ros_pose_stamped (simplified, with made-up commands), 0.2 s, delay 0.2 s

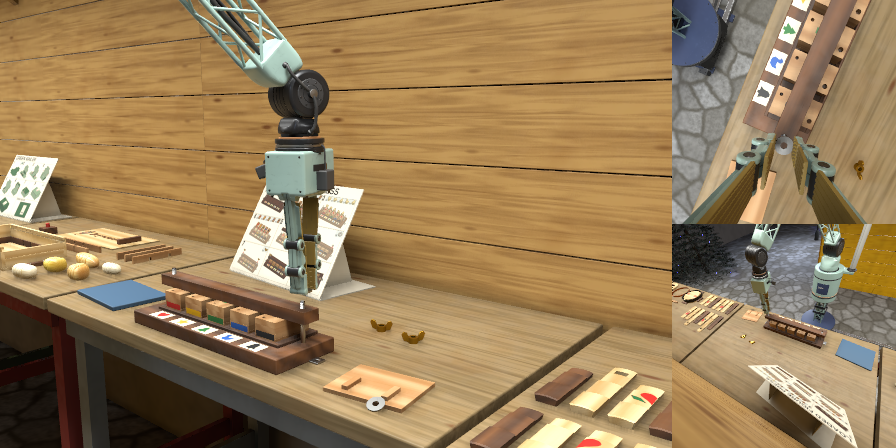R 830 -218 995, 0 -1 -100, 96 28 0, 27. Base. Camera -4 -1063 1306, 73 66 -17, 67 -74 -1
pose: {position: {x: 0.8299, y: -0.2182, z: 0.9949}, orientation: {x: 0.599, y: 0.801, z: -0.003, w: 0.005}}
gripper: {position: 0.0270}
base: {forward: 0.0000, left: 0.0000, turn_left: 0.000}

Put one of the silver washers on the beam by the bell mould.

pose: {position: {x: 0.8283, y: -0.2143, z: 0.9919}, orientation: {x: 0.599, y: 0.801, z: 0.000, w: 0.001}}
gripper: {position: 0.0211}
